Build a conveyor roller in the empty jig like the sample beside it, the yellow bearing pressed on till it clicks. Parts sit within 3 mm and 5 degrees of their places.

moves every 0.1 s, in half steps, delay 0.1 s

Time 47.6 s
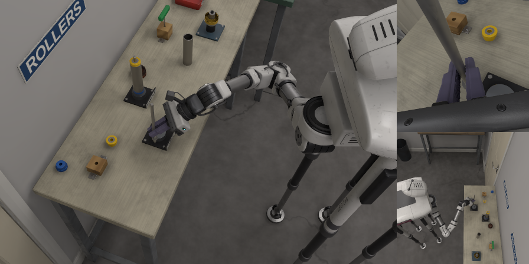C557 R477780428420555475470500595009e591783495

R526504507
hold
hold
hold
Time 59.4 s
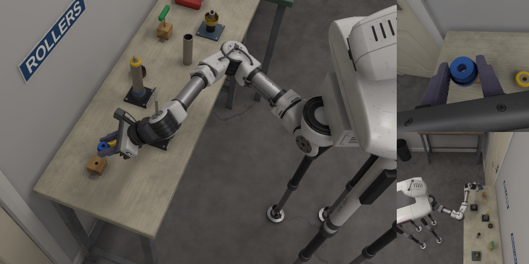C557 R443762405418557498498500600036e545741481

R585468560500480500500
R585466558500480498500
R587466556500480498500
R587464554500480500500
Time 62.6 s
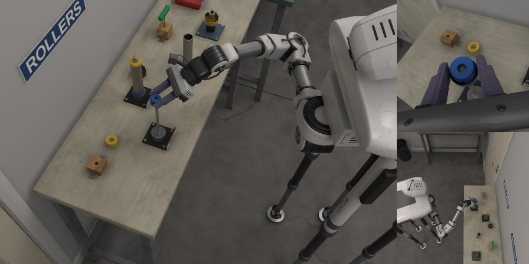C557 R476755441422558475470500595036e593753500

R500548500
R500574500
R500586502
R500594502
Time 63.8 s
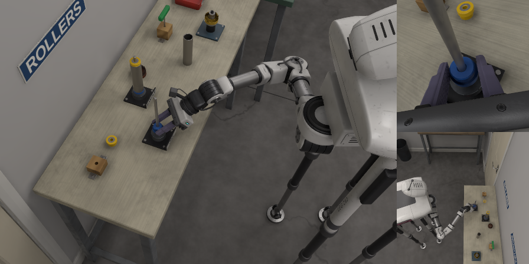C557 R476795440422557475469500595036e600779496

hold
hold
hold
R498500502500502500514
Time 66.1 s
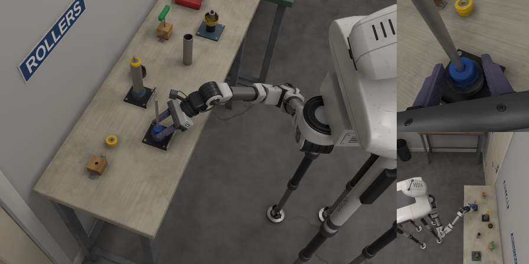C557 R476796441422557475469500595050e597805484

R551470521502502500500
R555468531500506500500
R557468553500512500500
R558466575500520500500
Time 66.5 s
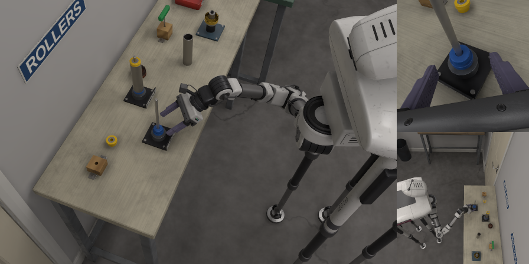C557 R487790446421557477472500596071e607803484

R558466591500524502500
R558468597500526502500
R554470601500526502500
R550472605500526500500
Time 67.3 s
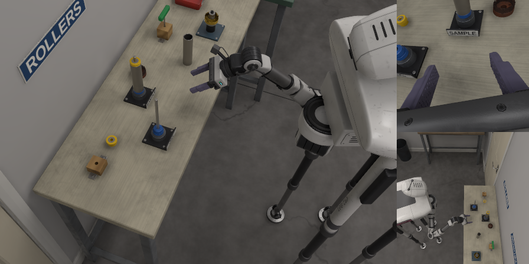C557 R508778487417556506507500600071e623806479

R529486617500528502500e498500500
R521488618500528500500e500488508
R511494616502528500500e498482514
R501498608502528502500e492484514
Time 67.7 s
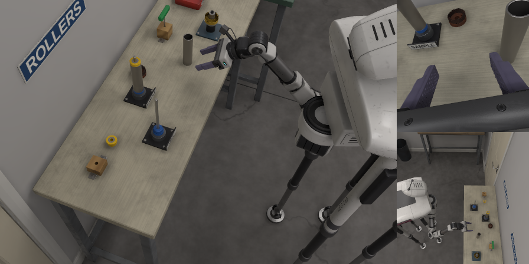C557 R514775508419555519523500597071e623806479

R494504584500526502500
R489506556500520500500
R491504526
R496502508502504500500
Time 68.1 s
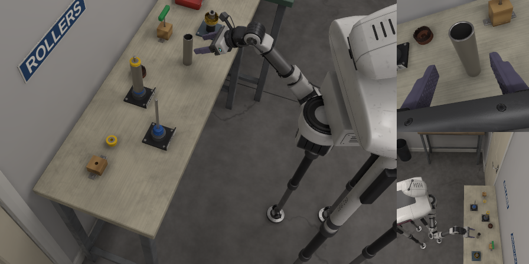C557 R513776527424555534540500591071e621803482

hold
hold
R492520502
R484540506
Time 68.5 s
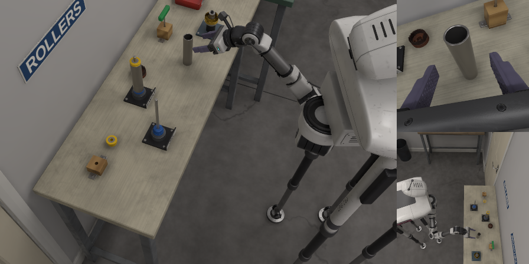C557 R513776527424554535541499591071e621804481

R476546513
R470536515
R464524517
R460512517
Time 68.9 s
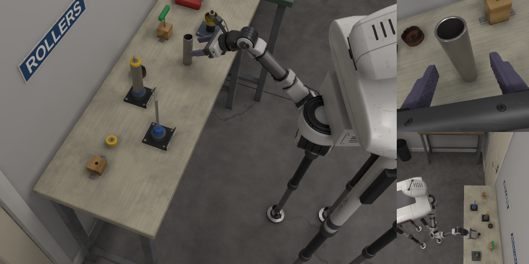C557 R508784529424555535541499591071e619806480

R462506517
R468504515500500500460
R480502508500500500460
R492500504500500502460
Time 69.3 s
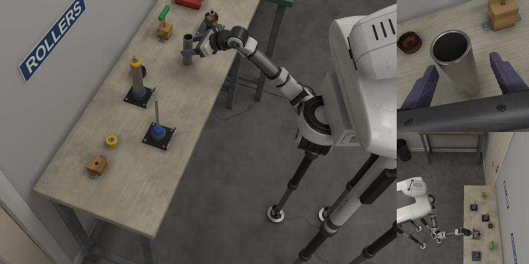C557 R501786532424555534541500591071e613805482

R498500500500500502460
R500500500500500500460
R500500500500500500463
hold
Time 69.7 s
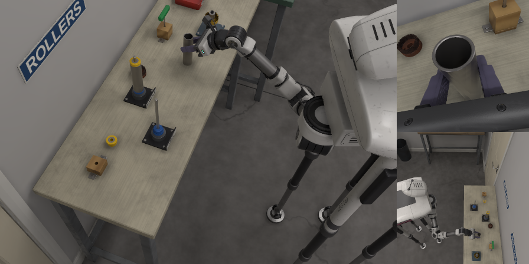C557 R500786533423554534541500591037e613805482

hold
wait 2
R500480498
R498458494
R493436478500494500500
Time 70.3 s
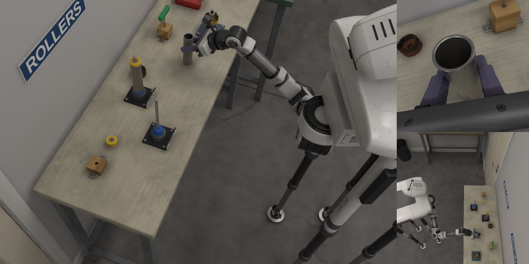C557 R500785533423554534541500591037e613804483

R491424460500488500500
R485418442500484500500
R482416432500482500500
R480420426500480500500
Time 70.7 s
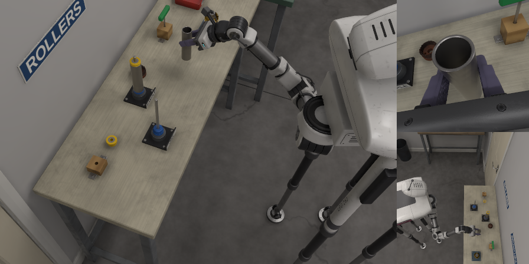C557 R498771526421555529535500594037e610796489

R480420422502480502500
R478424420500480502500
R478428418500480500500
R478430416500480500500
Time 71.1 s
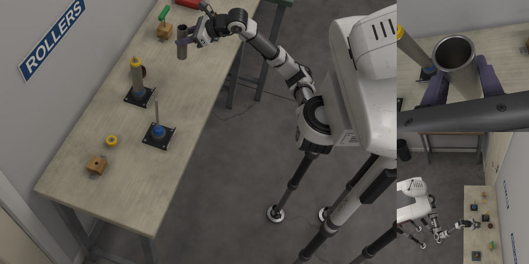C557 R493755510418554518521500598037e606786494

R478434412500480500500
R478436410500480502500
R476440409500480502500
R476446407500480500500
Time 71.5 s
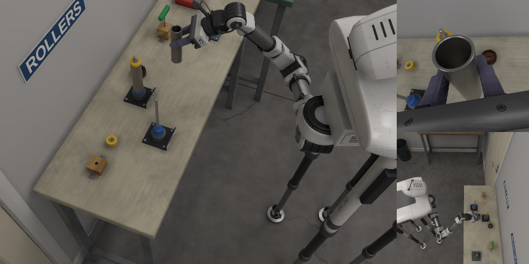C557 R488741492416555506507500600037e598775498

R476450405500480500500
R476456403500478500500
R474462399500478500500
R474470397500478502500
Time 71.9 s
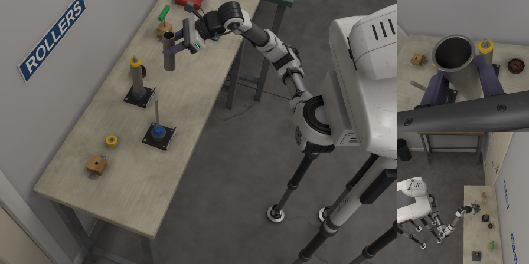C557 R483731473417555494493500600037e588766499

R474476395500480502500
R476486401500480500500
R478494406500480500500
R482500426500484500500
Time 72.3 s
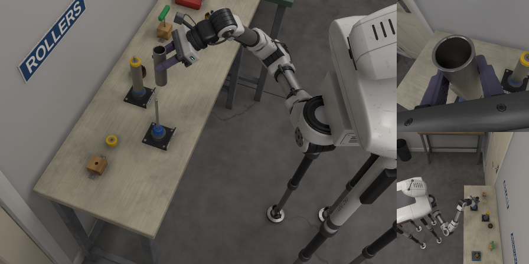C557 R477726451418555482478500598037e576759497

R489500450500490500500
R495500476
hold
hold
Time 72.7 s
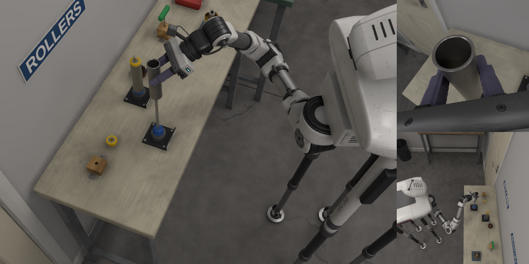C557 R474727440420555475470500595037e570757496

hold
hold
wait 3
R502516502
R502538502
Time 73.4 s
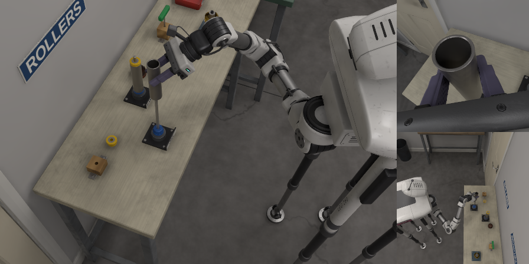C557 R474727440420555475470500595037e570758496

R500562502
R500578500
R500588500
R502592500
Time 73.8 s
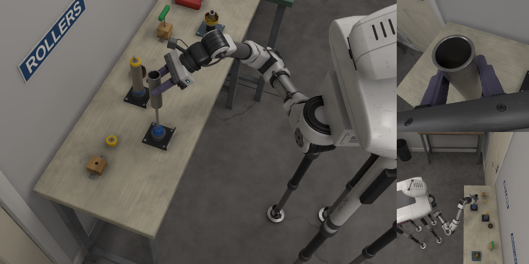C557 R474741440420555475470500595037e574767496

R502590500
R502588500
R500582500
R502574500
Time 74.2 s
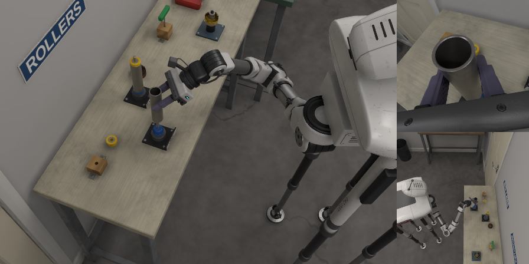C557 R474760440420555475470500595037e580782493

R502558500
R502542500
R500530500
R500524500
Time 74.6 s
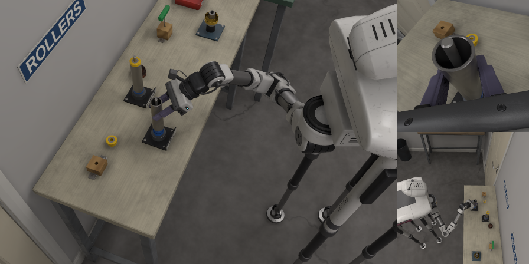C557 R475771440420555475470500595037e584792490

R500520500
R502518500
R502512500
hold
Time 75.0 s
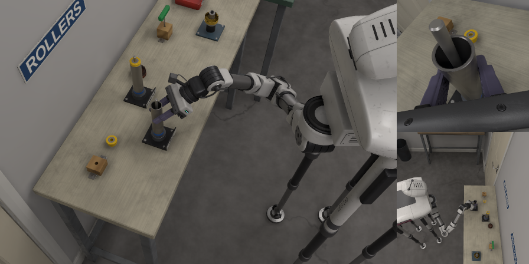C557 R475775440420554475470499595037e586796488

hold
R500508500500500498515
hold
hold
hold
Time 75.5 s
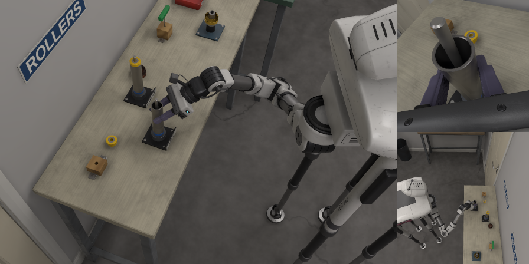C557 R475775440419553475470499595037e587797488

hold
hold
R500500500
hold
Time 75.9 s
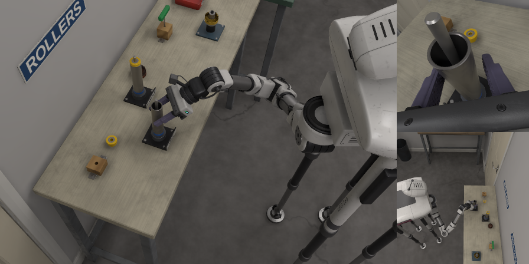C557 R475776440420554475470500595052e587797488

hold
hold
R518498506500500500512
R538498513
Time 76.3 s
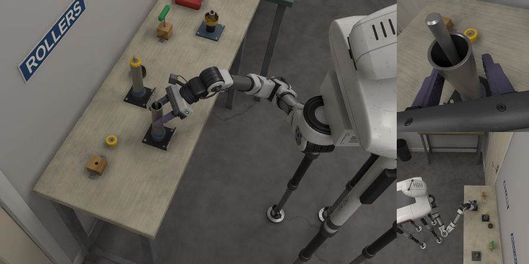C557 R475776440420554475470500595052e587797488

R554496519
R557492525500498498500
R547480539502492496500
R531466553502484492500
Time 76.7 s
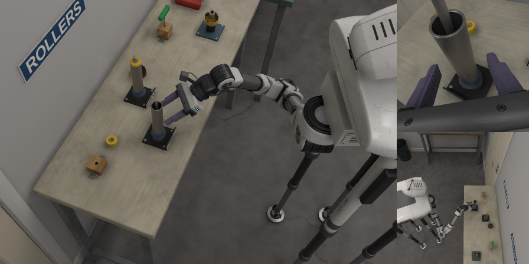C557 R484775443420555475470500595064e596799488

R503452562504478488500
R475444563506474488500
R445448547508472488500
R423460530508474488500
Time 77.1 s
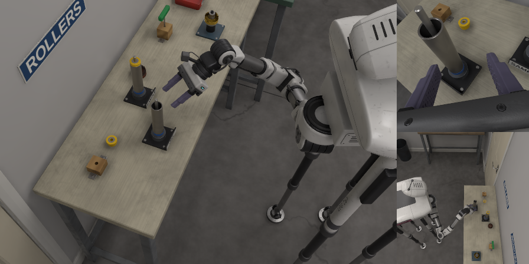C557 R486766455429561466456500590064e595787493

R406480508508476490500
R402498494506478490500
R406520480506480492500
R411538468508482492500
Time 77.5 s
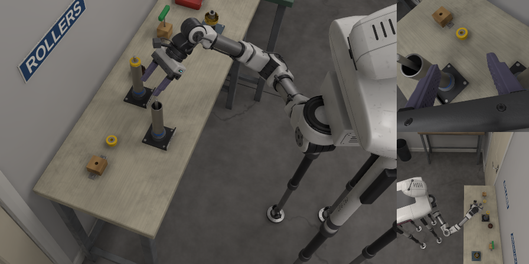C557 R466761458443569456439501579064e571770494

R421556458508484494500
R431568452506488496500
R443576447504490496500
R451578445504490496500
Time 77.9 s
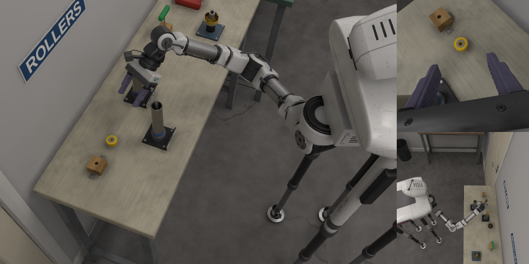C557 R452771451451573453431500572064e560769490

R457576447504490498500
R463570451504492498500
R471554463504494498500
R479538474
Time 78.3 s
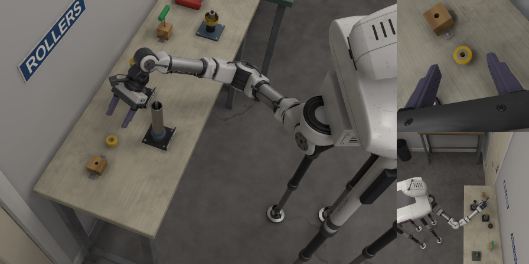C557 R443786440456576452426500567064e551774484

R490520488
R496506496500500500500
hold
hold
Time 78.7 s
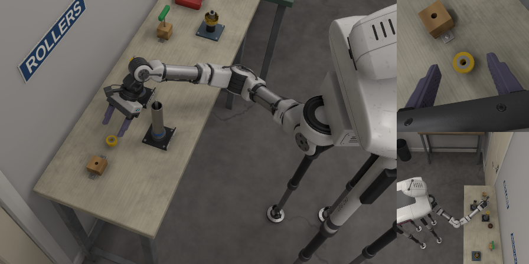C557 R440792437458576452425500566064e549775481

R496514492
R492528484
R490538480e492524486
R490538484
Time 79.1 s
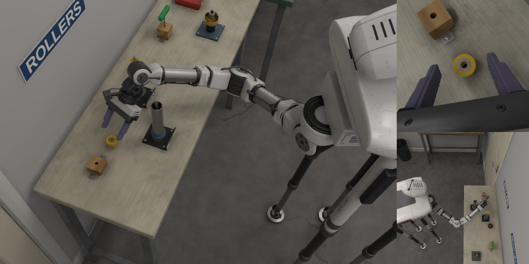C557 R439795434458577452425500566064e548776481

R492536488
R494530492500500500460
R496518496500500500460
R498508498500500500460
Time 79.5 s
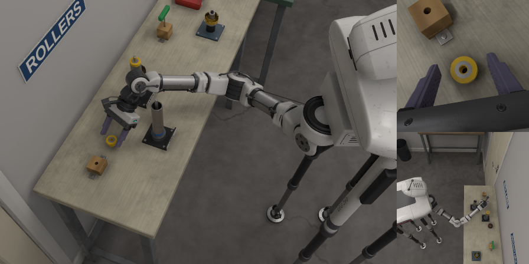C557 R437802432458577451425500566064e547780478

hold
R500500500500500500460
R500500500500500500460
hold
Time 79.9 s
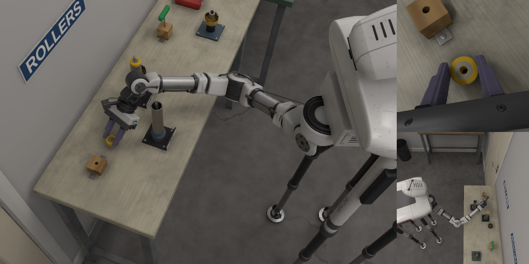C557 R437802432458577451425500566036e547781478

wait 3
R500480500
R502456498500502500500
R506430496500506500500
R512418492500510500500
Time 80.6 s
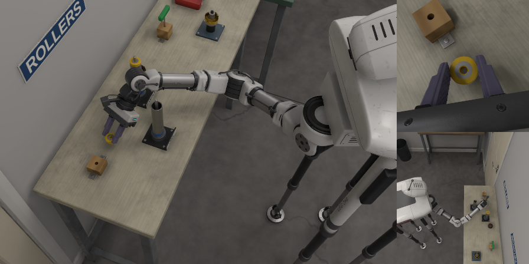C557 R437797432457577452426500567036e546779479

R516406490500516500500
R520398486500518500500
R528398485500520500500
R540404487500522498500e508450516
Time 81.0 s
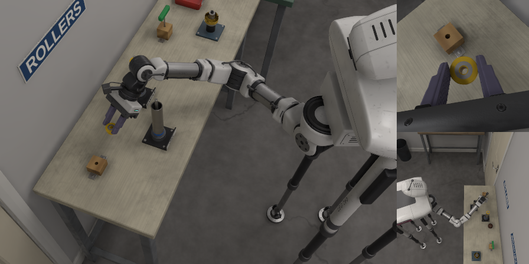C557 R441777429452577457434500575036e547769482

R554410489500526500500e518458520
R566420486500526500500
R578434488500526500500
R588446492500526498500
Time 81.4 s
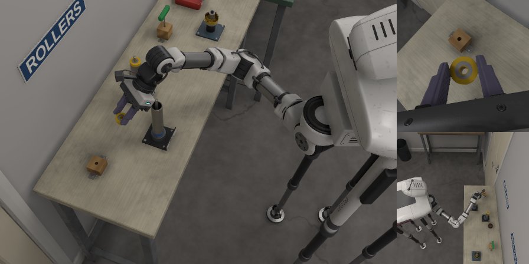C557 R452759427444576467449500586036e551760486

R596456498500528498500
R598462502500526498500
R594466508500524498500
R586468510500522498500
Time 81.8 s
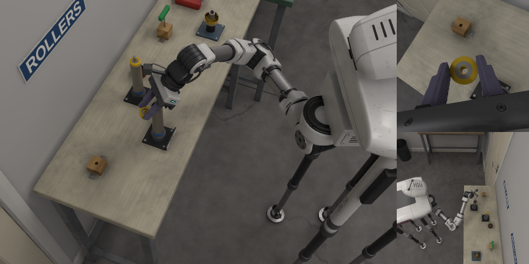C557 R472750426439576478466499594036e561753492

R566472510500518498500
R544478509500512498500
R522488505
hold
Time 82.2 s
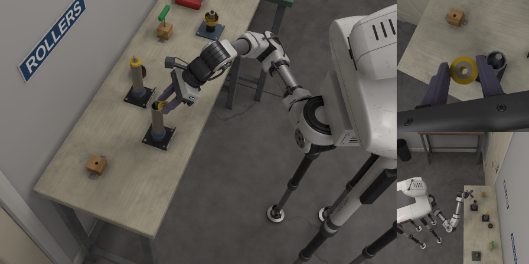C557 R484744428437577486477500597036e569748495

hold
hold
hold
R494500510
R487502522e500512500
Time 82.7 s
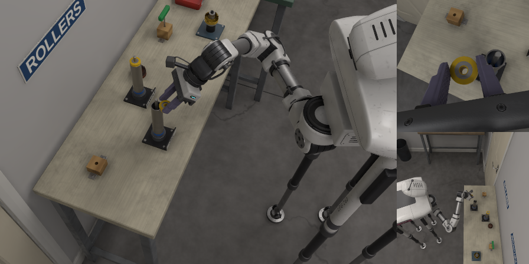C557 R484744428438577485477500597036e569748495

R477502537
R469502545
R471504545
R475504537
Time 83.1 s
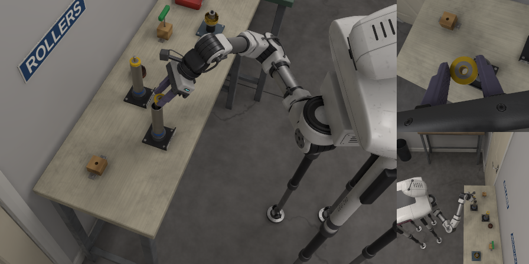C557 R479745436438577485477500597036e570750496

R483504524
R490506514
R498510506
R500512502
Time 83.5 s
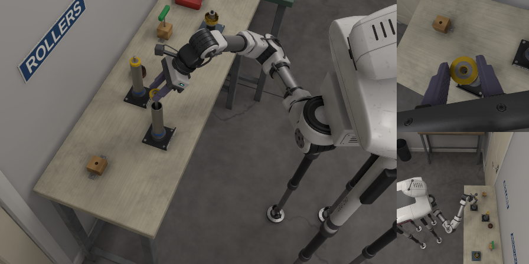C557 R476746441438577486477500597036e570752496

R500514500
R500514500
R500516500
R500516498
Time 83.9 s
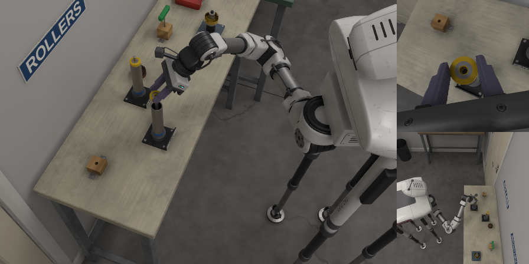C557 R476749441438577485477500597036e571754496

R500518500
R500518500
hold
R500504500
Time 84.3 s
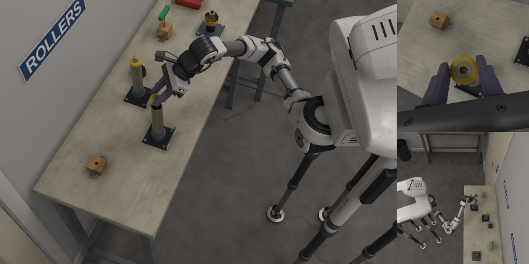C557 R476752441438577485477500597036e572756496

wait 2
R500510500
R500520500
R500526500
R500524500
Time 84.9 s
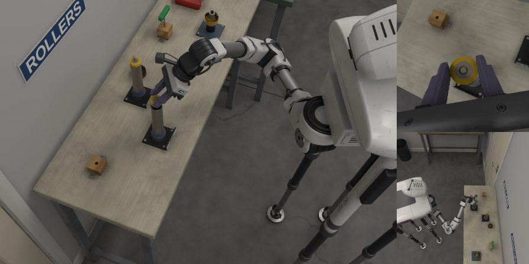C557 R476755441438577485477500597036e572758496

R500520500
R500516500
hold
hold
